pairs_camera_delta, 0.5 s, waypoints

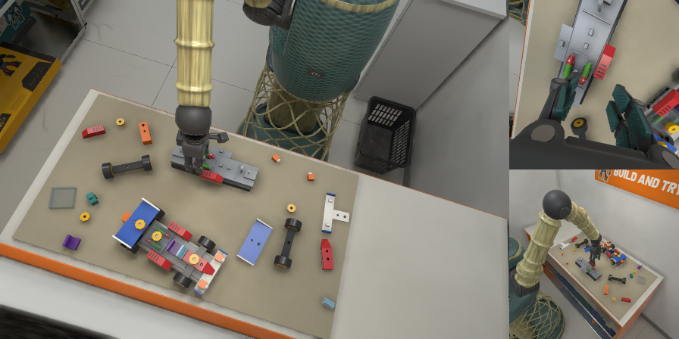R -169 -31 1029, -11 40 91, -17 89 -41, 55. Base. Camera 1083, 11 -40 -91

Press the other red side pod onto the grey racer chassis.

position x=-188 y=-77 z=+11 rotation rx=+1.7 ry=-6.7 rz=-14.6 grip=+1 | base forward=+0 left=+0 turn_left=+0.0
